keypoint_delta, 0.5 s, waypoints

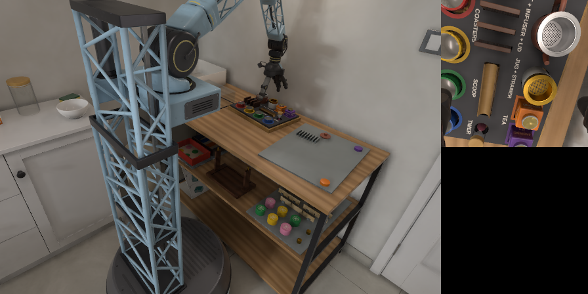R 315 586 1472, 1 100 2, 68 -2 73, 152, tips 0 -89 178, 30 120 161, 0 89 179, -30 120 161. Base. Camera 1499, 3 55 83, 100 -5 0

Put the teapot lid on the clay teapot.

R507483492509500502492500497t500504499i500505495m500493499r500505496 B500500500
